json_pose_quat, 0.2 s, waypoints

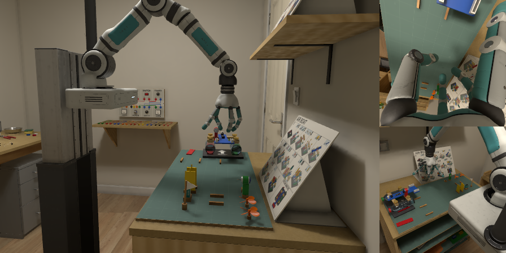R 615 35 1060, 0 0 -100, 82 -58 0, 41, tips 0 -28 147, 112 -36 130, 17 23 147, -17 23 147, -109 -35 133. Base. Camera 600 -1149 1245, -12 98 -15, 99 12 1
{"arm": {"position": [0.615, 0.035, 1.060], "rotation": [0.001, -0.888, -0.460, 0.001], "gripper": 0.041, "thumb": [0.000, -0.028, 0.147], "index": [0.112, -0.036, 0.130], "middle": [0.017, 0.023, 0.147], "ring": [-0.017, 0.023, 0.147], "little": [-0.109, -0.035, 0.133]}, "base": [0.000, 0.000, 0.000]}

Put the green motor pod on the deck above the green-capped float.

{"arm": {"position": [0.631, -0.030, 1.057], "rotation": [-0.001, -0.931, -0.366, 0.002], "gripper": 0.040, "index": [0.113, -0.036, 0.129], "middle": [0.016, 0.022, 0.147], "ring": [-0.016, 0.022, 0.147], "little": [-0.112, -0.037, 0.129]}}
